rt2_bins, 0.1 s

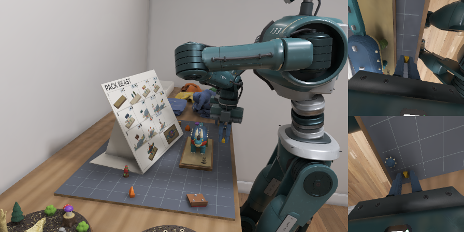R 251 -369 27, 0 1 -100, 100 -6 0, 22. L 238 3 74, 0 0 -100, -99 14 -1, 11. Base. Camera 281 1112 461, 12 -95 -28, -99 -15 7

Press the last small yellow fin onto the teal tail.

0 128 128 127 128 128 128 204 140 118 140 128 128 133 255 128 128 128
